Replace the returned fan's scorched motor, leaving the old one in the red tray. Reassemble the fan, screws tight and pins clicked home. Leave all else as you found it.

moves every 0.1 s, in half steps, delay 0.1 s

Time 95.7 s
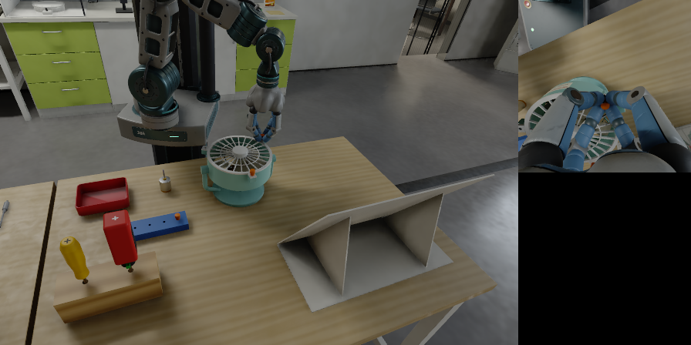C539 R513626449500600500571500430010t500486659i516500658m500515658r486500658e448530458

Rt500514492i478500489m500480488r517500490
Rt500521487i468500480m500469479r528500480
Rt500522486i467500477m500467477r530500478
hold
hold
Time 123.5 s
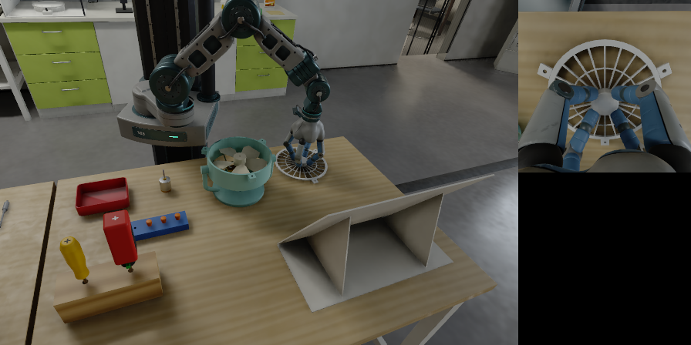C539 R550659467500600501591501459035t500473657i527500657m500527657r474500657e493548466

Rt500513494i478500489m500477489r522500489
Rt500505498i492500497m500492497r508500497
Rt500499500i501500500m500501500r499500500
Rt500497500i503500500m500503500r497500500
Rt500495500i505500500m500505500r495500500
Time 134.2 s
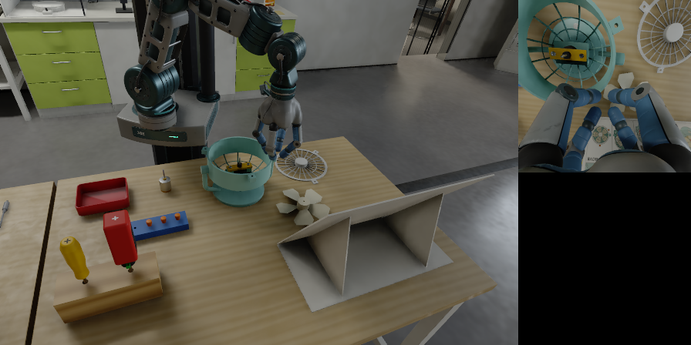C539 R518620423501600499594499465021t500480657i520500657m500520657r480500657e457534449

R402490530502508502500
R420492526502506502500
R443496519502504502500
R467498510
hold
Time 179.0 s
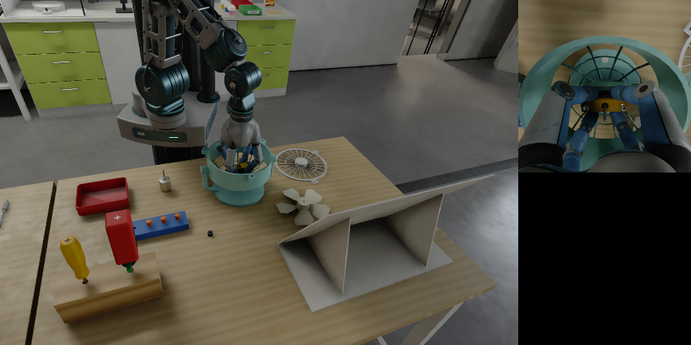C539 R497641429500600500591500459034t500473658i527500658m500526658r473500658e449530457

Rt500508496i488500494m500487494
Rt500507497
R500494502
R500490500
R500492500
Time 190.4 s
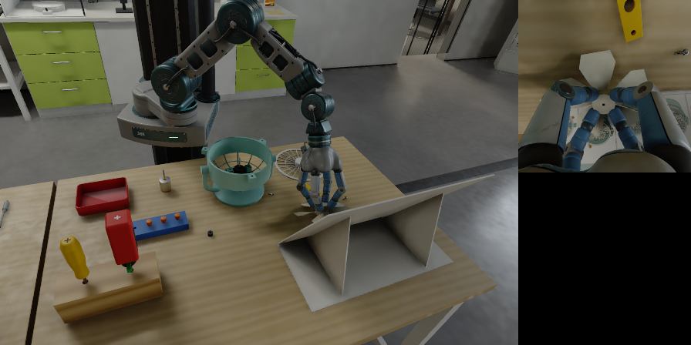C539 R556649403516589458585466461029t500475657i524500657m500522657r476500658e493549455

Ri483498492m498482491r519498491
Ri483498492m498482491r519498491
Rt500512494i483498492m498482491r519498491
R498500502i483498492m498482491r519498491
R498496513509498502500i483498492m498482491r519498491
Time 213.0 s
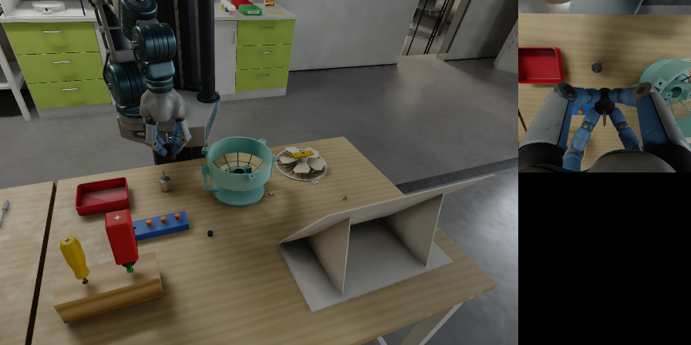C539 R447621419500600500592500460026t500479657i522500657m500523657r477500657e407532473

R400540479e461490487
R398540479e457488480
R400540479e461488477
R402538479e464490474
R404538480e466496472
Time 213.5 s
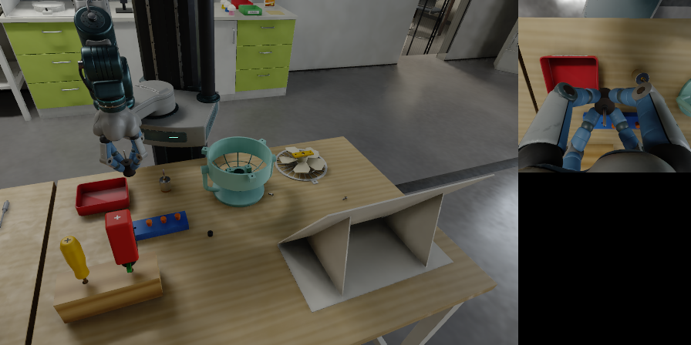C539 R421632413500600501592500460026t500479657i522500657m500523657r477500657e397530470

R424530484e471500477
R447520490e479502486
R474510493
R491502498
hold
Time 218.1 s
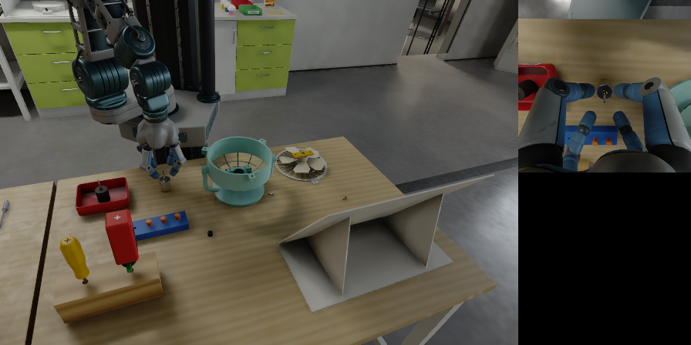C539 R443645424499600500592501460048t500466657i533500657m500534657r467500657e402530459

R502544500
R500532500
R498522500
R500510500
hold
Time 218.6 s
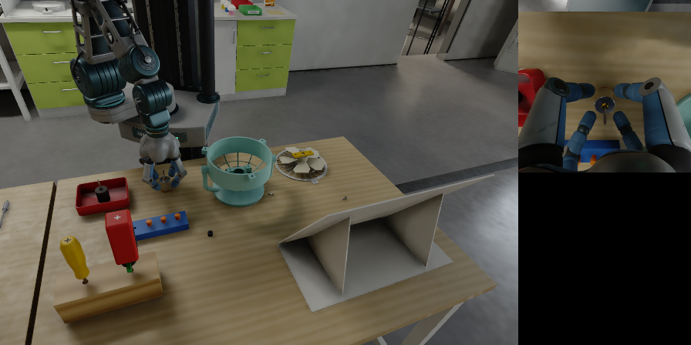C539 R443654425500600500592500460048t500466657i533500657m500534657r467500657e408532454

hold
Rt500504500i496500500m500496500r505500500
hold
Rt500504500i496500500
Rt500504500i496500500m500496500r505500500
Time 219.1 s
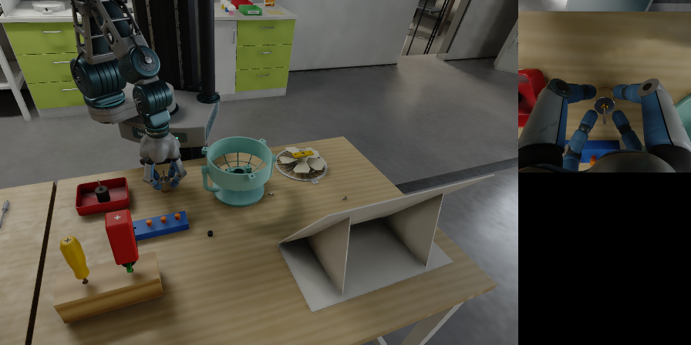C539 R443654425500600500592500460041t500470657i530500657m500530657r471500657e409532454

Rt500504500i496500500
Rt500504500i496500500m500496500r505500500
Rt500504500i496500500m500496500r505500500
Rt500504500i496500500r505500500
Rt500505500i496500500m500496500r499500500
Rt500499500i501500500r499500500
Rt500503499i496500499m500497499r506500498
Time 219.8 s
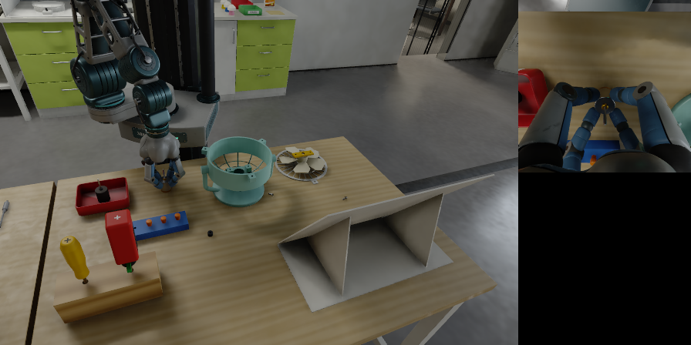C539 R443654425500600500592500460029t500476658i525500658m500524657r475500658e408532454

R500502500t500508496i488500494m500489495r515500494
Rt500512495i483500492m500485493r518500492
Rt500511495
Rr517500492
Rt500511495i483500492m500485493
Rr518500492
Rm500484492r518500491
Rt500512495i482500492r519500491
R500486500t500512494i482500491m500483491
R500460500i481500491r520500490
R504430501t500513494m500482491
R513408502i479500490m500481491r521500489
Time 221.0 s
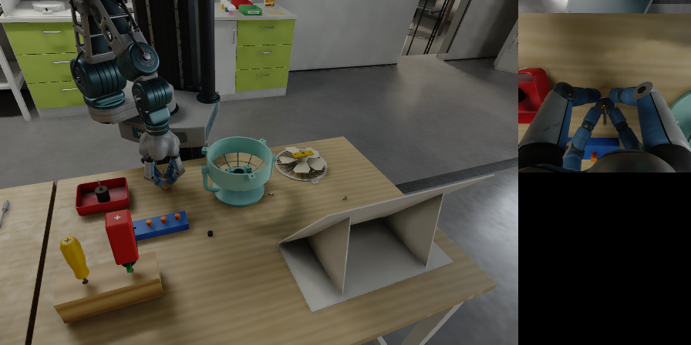C539 R443651425500600500592500460026t500478657i523500657m500523656r478500657e406532456

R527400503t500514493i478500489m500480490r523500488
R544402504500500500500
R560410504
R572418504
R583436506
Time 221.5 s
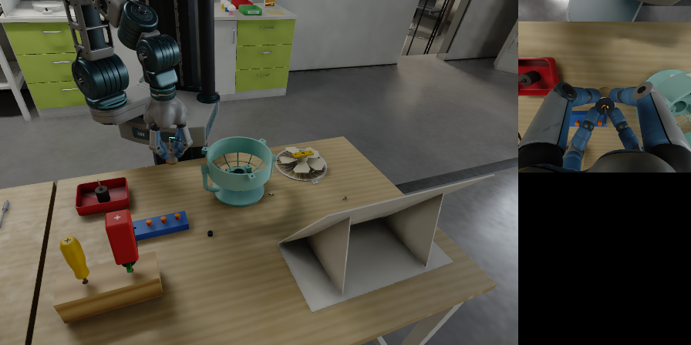C539 R451626426500600500592499460026t500478657i523500657m500523656r478500657e398529463

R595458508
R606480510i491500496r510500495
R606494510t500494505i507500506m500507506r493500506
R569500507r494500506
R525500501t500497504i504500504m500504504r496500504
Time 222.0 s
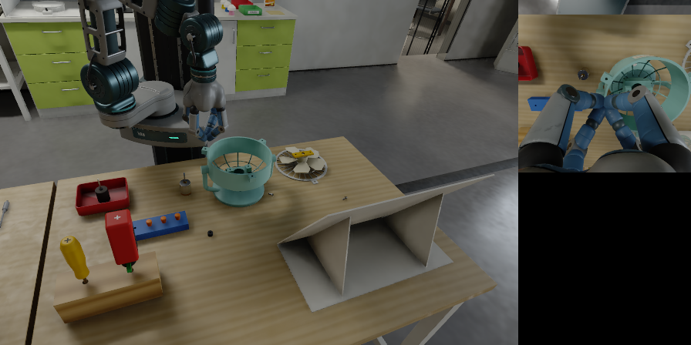C539 R476616428500600500592500460007t500486653i511500653m500513653r490500653e413530456

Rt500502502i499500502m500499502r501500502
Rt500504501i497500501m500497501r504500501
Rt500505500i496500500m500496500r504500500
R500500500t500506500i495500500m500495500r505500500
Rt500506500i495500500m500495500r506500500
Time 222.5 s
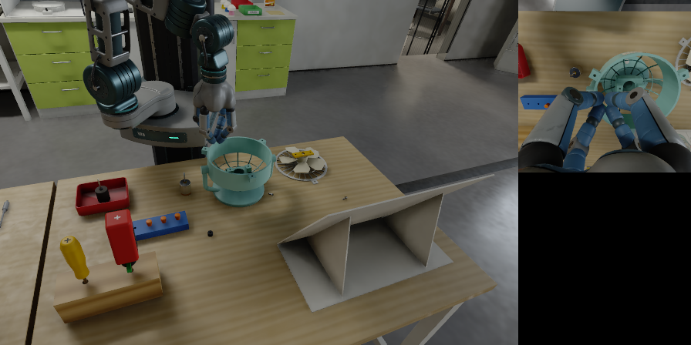C539 R480616428500600500592500460009t500486658i513500657m500515658r489500658e416530455

Rt500506499i495500500m500495500
R487500498t500489499i511500499m500508499r489500498
R462502491t500479498i524500500m500520499r476500498
R436506486i522500499m500520499
R419508481t500487499
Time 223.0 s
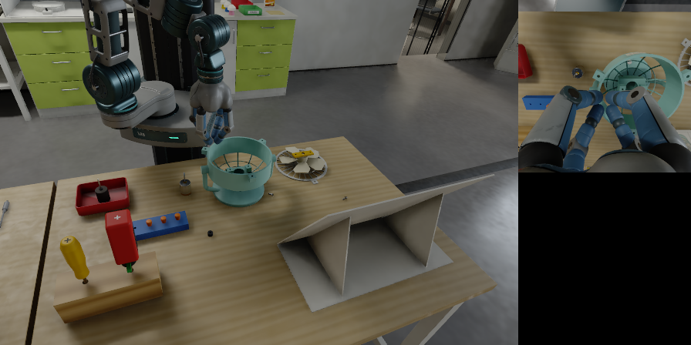C539 R476616427500600500592500460023t500478658i520500658m500520658r481500658e413530456

R419514481500502498500
R426524484501506496500m500503500
R440536487504512489500r499500500
R462544491506518478500
R479548496509524472500
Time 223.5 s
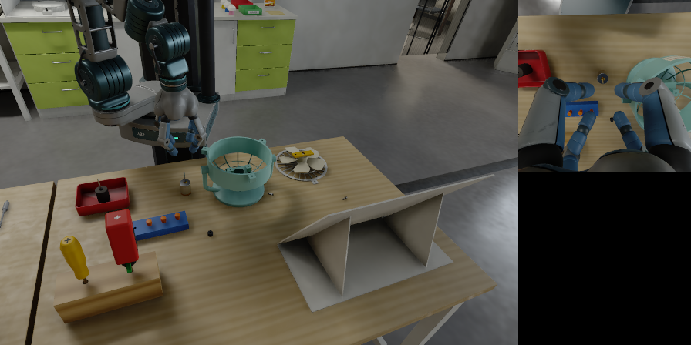C539 R457622423505600501590496456050t500465657i534500657m500534658r466500658e400529461

R490552500509524472500
R496550499507522474500
R500540498506518478500
R500524500503512485500
R500510500
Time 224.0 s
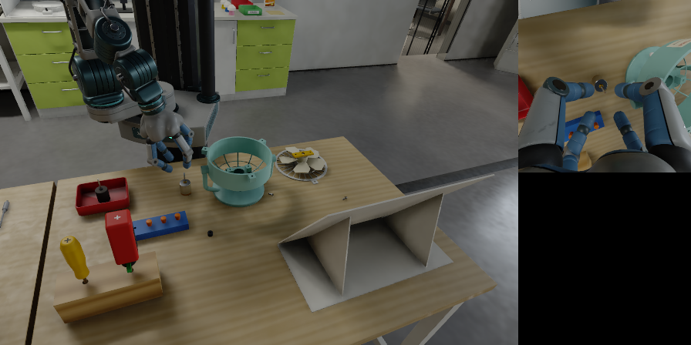C539 R454634422528596504576481438050t500465657i534500657m500535658r466500658e397530461

hold
hold
R504520501
R511540502
R515552503
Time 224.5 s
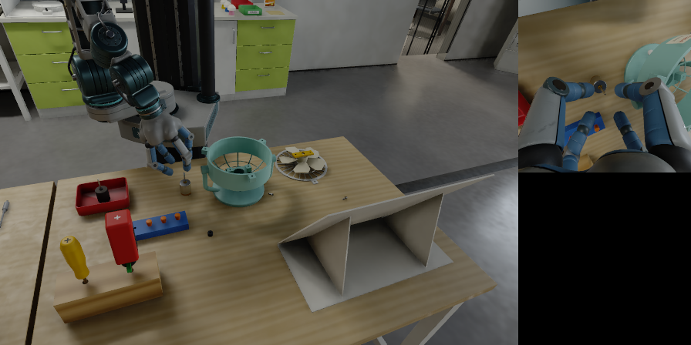C539 R455637422531595504574479437050t500465657i534500657m500535658r466500658e397530460

R513554502
R507550503500500500500e526516468
R504544501e521516473
R500540500e516516478
R500538500e518514478
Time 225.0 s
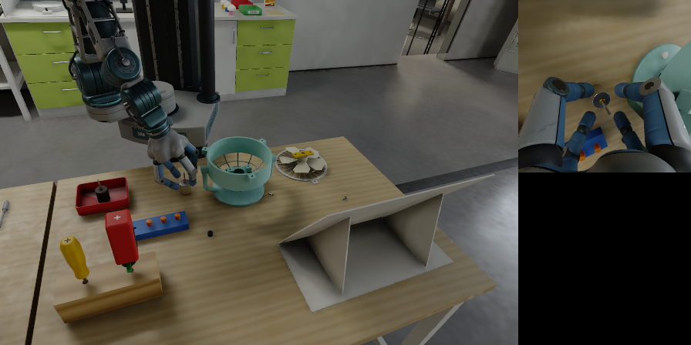C539 R457651423530595505575479437050t500465657i534500657m500535658r466500658e405533451

R500532500
R500522500
R498512500
R498504500
hold
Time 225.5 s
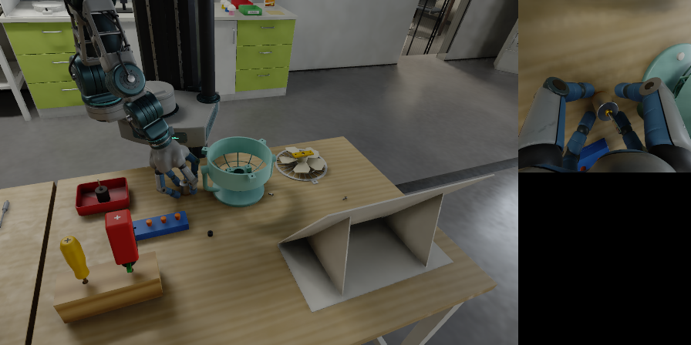C539 R458658423530595504575479437050t500465657i534500657m500535658r466500658e409536447

Rt500504501i495500500m500494500r505500500
hold
Rt500505500i495500500r505500500
Rt500504499i495500499m500495499r505500499
Rt500507497i490500496m500489496r511500496
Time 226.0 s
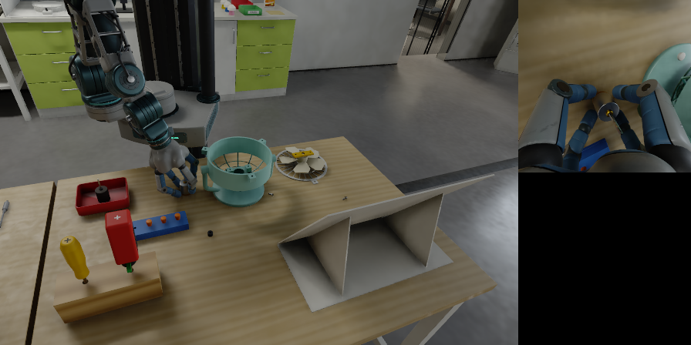C539 R457658423530595504574479437040t500470658i529500657m500529658r471500658e409536447

Rt500501500i500500501m500500499r500500501
Ri503500501m500503501r497500501
Rm500505502r495500502
Rm500502501r498500500
hold
R494500499499496504500
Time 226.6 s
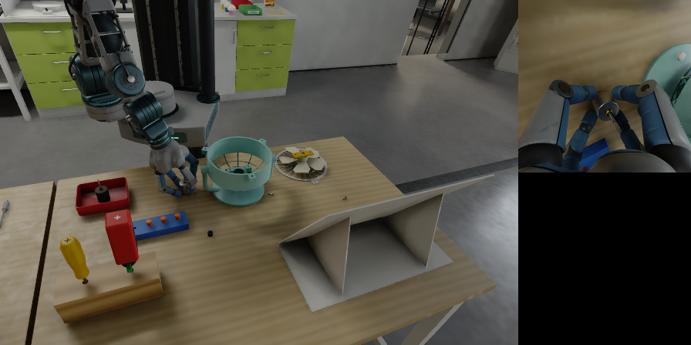C539 R457658423530595504574479437038t500472657i528500657m500529658r471500658e409536447

R487498498498494511500
R483498497496492513500
R481500498495490515500
R481500498495490515500
R483498497497490515500
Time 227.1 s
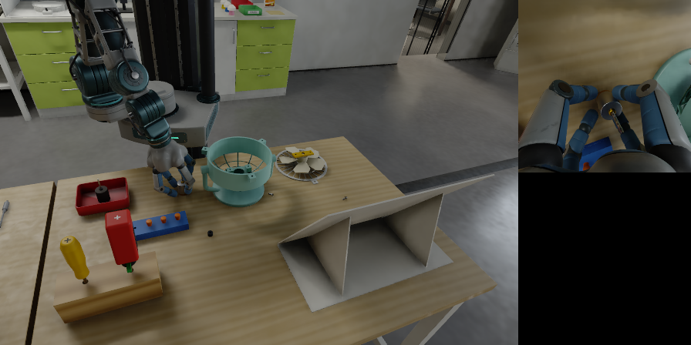C539 R454658422522598503580484442038t500472657i529500657m500529658r471500657e409535448

R483494497497488515500i499500500
R483494497497484515500
R483494497497484515500
R483494497497484515500
R485492499497486515500
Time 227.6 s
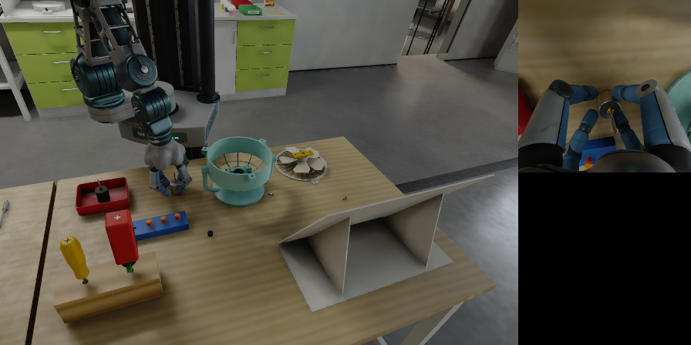C539 R449657421508600502588494452038t500472657i529500658m500529658r471500657e411534449

R488494500496490513500
hold
R498500498
hold
hold
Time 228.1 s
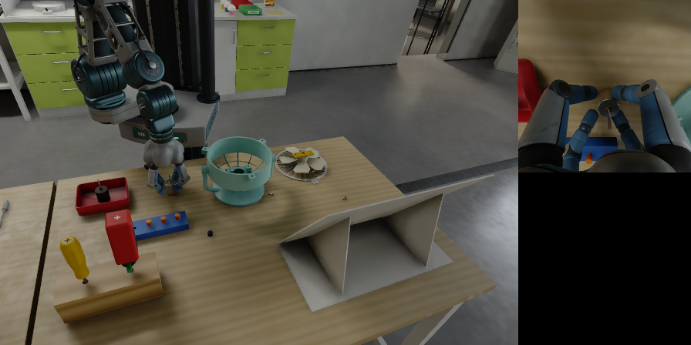C539 R446656421500600500591500459038t500472657i529500658m500529658r471500657e412534450

R505500503
R509500506t500505500m500494500r505500500
R509500504500498500500
Rt500505500m500494500
Rt500505500m500494500
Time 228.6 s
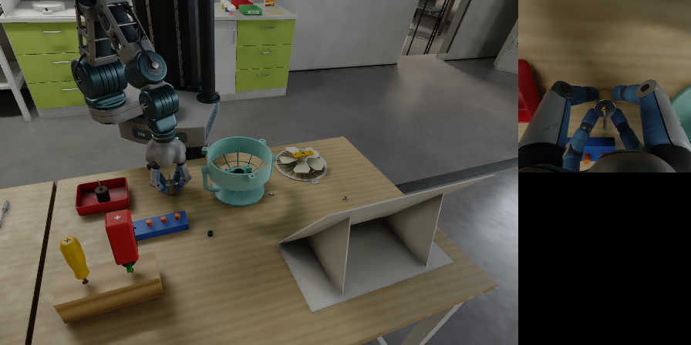C539 R448656422500600500591500459031t500476657i529500658m500525658r474500657e413534450

Rt500504498i493500497m500493496r506500497
Rt500508495i485500494m500485492r514500493
Rt500510494i484500493m500483491r516500492
Ri489500495
Rt500509496r514500494
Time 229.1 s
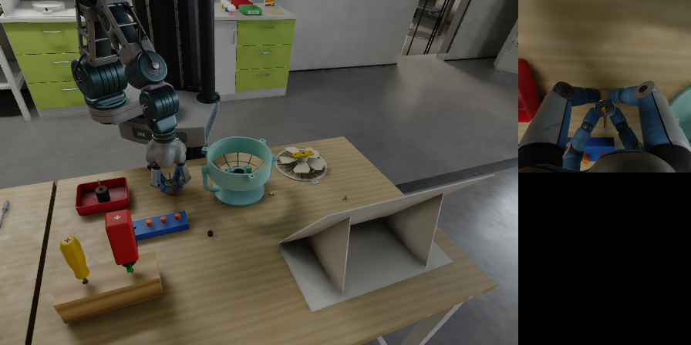C539 R448656422500600500592500460026t500478656i523500655m500523657r477500656e413534450

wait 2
R500472500
R500442500
R500416500t500510496i489500495m500483492r515500493
R502400502t500511495i486500494m500481490r517500492
R515394501t500513494i484500493m500479489r519500491
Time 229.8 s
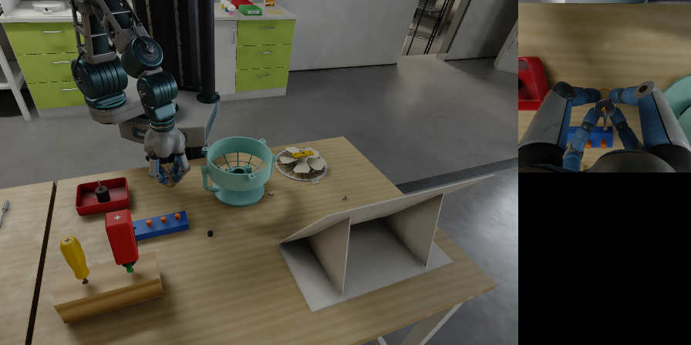C539 R448645422500600500592500460026t500478656i523500655m500523657r477500656e406531456

R529398504i483500492m500478488r520500490
R548408507
R567420509m499478488
R586450514
R601480515
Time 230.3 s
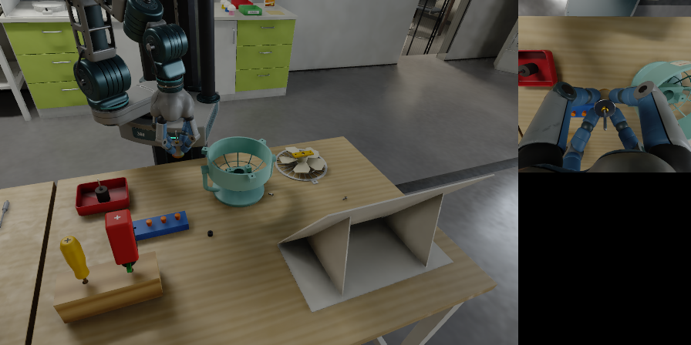C539 R457619423500600500591500460026t500478656i522500655m500523657r477500656e401529461

R609498515
R609500517
R605502518
R599508517
R578526511
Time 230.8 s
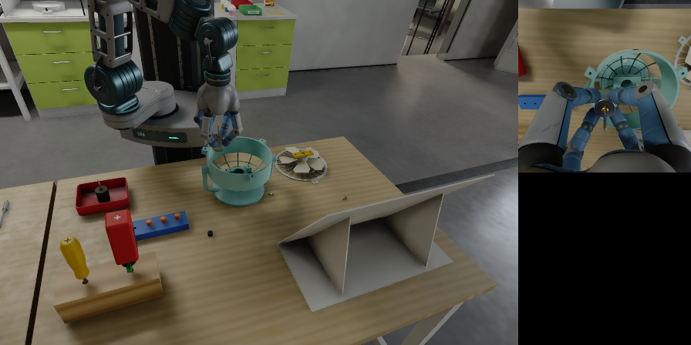C539 R485617428500600500591501460026t500478656i522500655m500523657r477500656e421531453

R553542508
R525548503
R509544502
R500526502
hold
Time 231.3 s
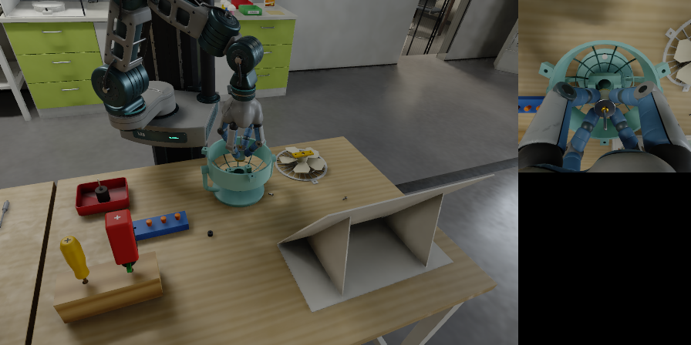C539 R497627430500600500591500460026t500478656i522500655m500523657r477500656e434534450

Rm499478489
Rm499478489
R500502500m499478489
R498518500m499478489
R498534500m498478489
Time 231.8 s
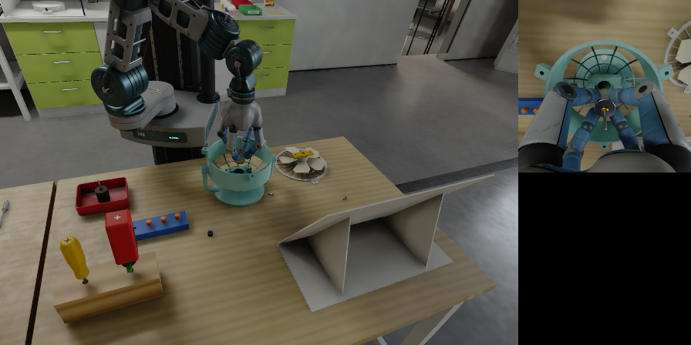C539 R497629430500600500592500460026t500478656i522500655m500523657r477500656e434534450

R498538500m498478489e509516494
R498534500m498478488e509516496
R498526500m498478488e507508496
R502520500m498478488
R500518500m498478489
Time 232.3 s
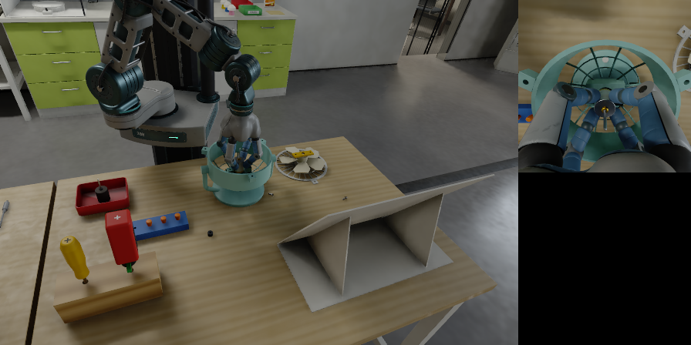C539 R497637430500600500592500460026t500478656i522500655m500523657r477500656e437537449

R498518500m498478489
R498518500m498478488
R500516500m498478488
R498510502m498478489
Rm498478489
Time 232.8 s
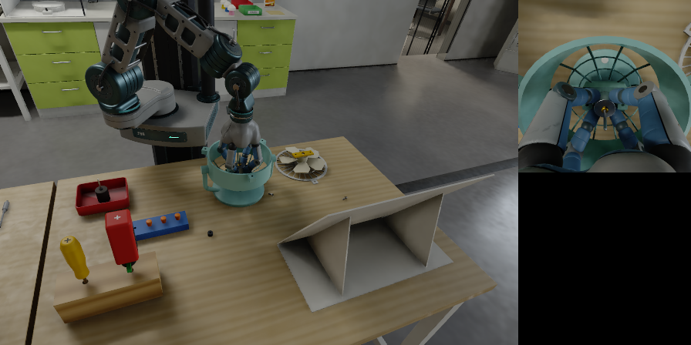C539 R497642430500600500591500460026t500478656i522500655m500523657r477500656e439538448

Rm498478489
Rm498478488
Rm498478488
Rm498478488
R498502502t500510496i487500494m498483492r515500494
R500502500t500503499i496500498m499494498r505500498
Rt500499500i501500500m500501500r499500500
Rt500497500i503500500m500503500r497500500
Rt500495500i505500500m500505500r495500500
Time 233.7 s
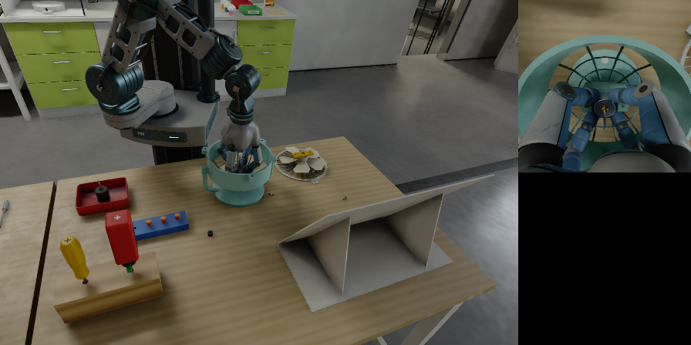C539 R497643430500600500592500460028t500477657i524500656m500524657r476500657e439538448

Rt500491500i510500501m500510500r491500500
Ri508500501m500511500r490500500
Ri504500501m500510500r495500500
Ri501500501
R500496498m500500501r500500501
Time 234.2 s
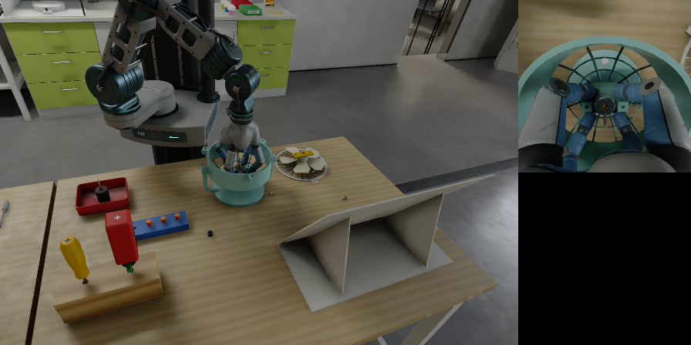C539 R497643430500600500592500460049t500467657i533500657m500535657r466500657e439538448

R500476500m500497500
R500450500
R502424502
R509412506
R536430526
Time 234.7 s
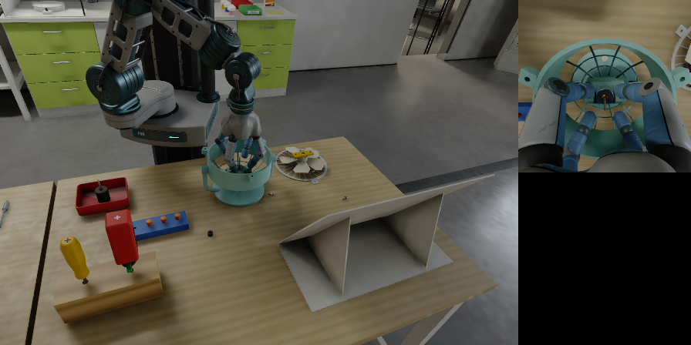C539 R497633430500600500592500460049t500467657i533500657m500534657r466500658e436536450

R562458545t500499501i501500500m500501500
R578484556
R583496559t500499500
R583500559i501500500r499500500
R585502559
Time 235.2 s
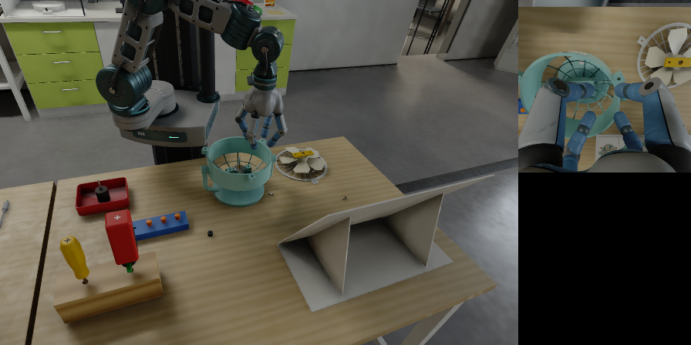C539 R513623441500600500592500460050t500466658i534500657m500535657r466500658e445536452

R583510559
R581520557
R576534554
R573546551
R569554550500502498500
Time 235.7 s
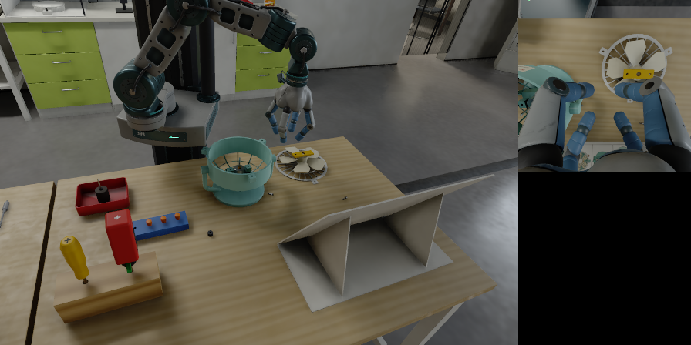C539 R534627456499600500591501460051t500465657i534500657m500535657r465500658e465542457

R564554545
R550544535
R533530524
R514514511
R505504503
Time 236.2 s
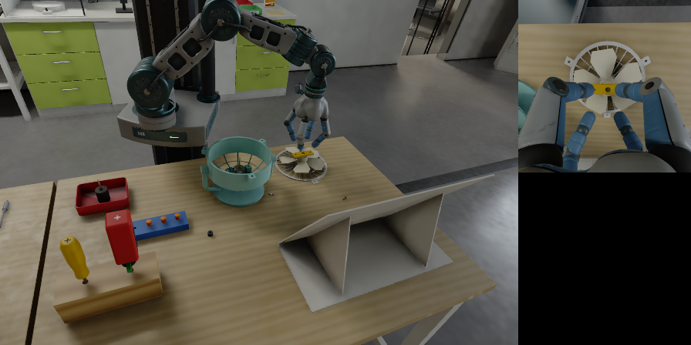C539 R549639467499600500591501459051t500465657i535500657m500535657r465500658e481550462

hold
hold
R500522500
R500544500
R500550500
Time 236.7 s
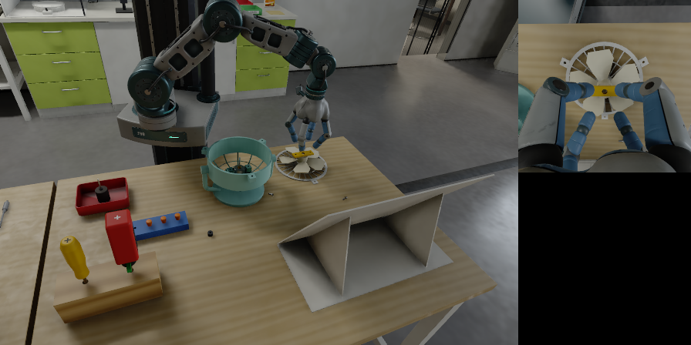C539 R550641467500600500591500459051t500465657i534500657m500535657r465500658e482551462

R500542500
R498532500
R498524500
R500514500
hold
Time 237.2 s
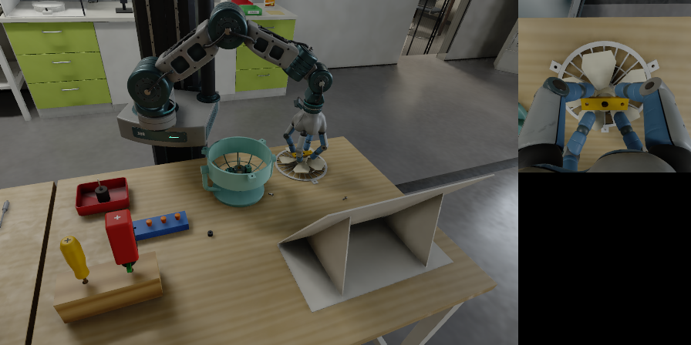C539 R550651467500600500591500459051t500465657i534500657m500535657r465500658e485555463

hold
Rt500504500i495500500m500495500r506500500
hold
Rt500504500i495500500m500495500r506500500
Rt500504500i495500500m500495500r506500500
